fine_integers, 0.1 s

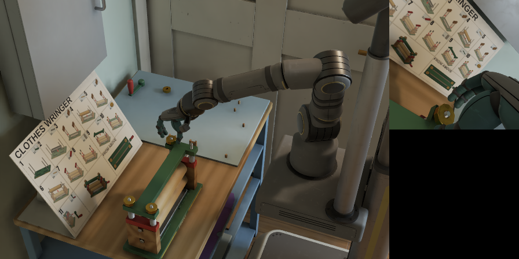R 435 174 194, 1 0 -100, 97 -24 1, 38, tips 13 14 105, 18 65 106, 3 64 105. Base. Camera -86 1260 1249, 29 -70 -65, -93 -37 -1
43526,17353,19412,24676,19397,159,3767,1272,1406,10466,1828,6453,10566,341,6413,10519,0,0,0

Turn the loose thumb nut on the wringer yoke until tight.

43405,17457,18780,18460,25395,227,3843,1283,1316,10466,1827,6466,10563,342,6425,10515,2,-22,0
